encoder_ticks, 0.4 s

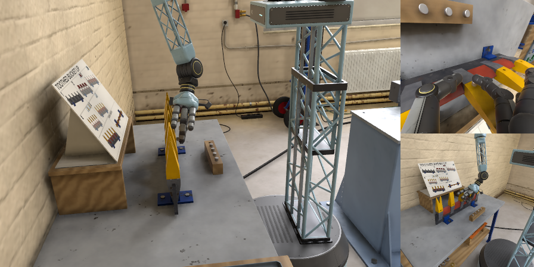R joints -7 73 4 125 -45 -42 -42, 488 235 139, 15 56 -82, -5 83 56, 20, tips 0 -23 176, 30 123 158, 0 21 178, -30 123 158. Torso joints 830. Camera 426 1502 660, -1 -93 -37, -100 3 -4
1967,2876,2094,3465,1533,1571,1574,20,0,-23,176,30,123,158,0,21,178,-30,123,158,830

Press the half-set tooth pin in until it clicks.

1966,2876,2095,3466,1542,1567,1574,21,0,-23,176,30,123,158,0,22,179,-30,123,158,830
